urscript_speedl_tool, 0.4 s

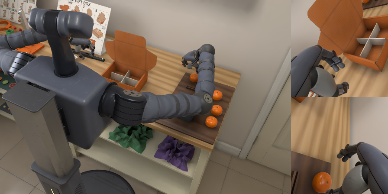R 274 899 1152, 24 95 22, -65 -1 76, 74, tips 15 2 124, 24 91 125, 7 91 125, -10 41 66, -21 39 60. L -298 842 1171, 12 99 7, -87 14 -47, 31, tips 15 -24 124, 24 -70 125, 7 -70 125, -10 -40 66, -21 -39 60. Base. Camera 1815, 1 70 71, 100 -2 0

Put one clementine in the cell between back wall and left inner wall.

speedl(in_tool([-0.030, -0.013, 0.015, -0.02, -0.01, -0.09]), a=5) # right
rq_move(58) # right
set_thumb([0.000, 0.000, 0.000]) # right
set_index([0.000, 0.000, 0.000]) # right
set_middle([0.000, 0.000, 0.000]) # right
set_ring([0.000, 0.000, 0.000]) # right
set_little([0.000, 0.000, 0.000]) # right
speedl(in_tool([0.000, 0.000, 0.000, 0.00, 0.00, 0.00]), a=5) # left
rq_move(174) # left
set_thumb([0.000, 0.000, 0.000]) # left
set_index([0.000, 0.000, 0.000]) # left
set_middle([0.000, 0.000, 0.000]) # left
set_ring([0.000, 0.000, 0.000]) # left
set_little([0.000, 0.000, 0.000]) # left
set_base([0.000, 0.000, 0.000])
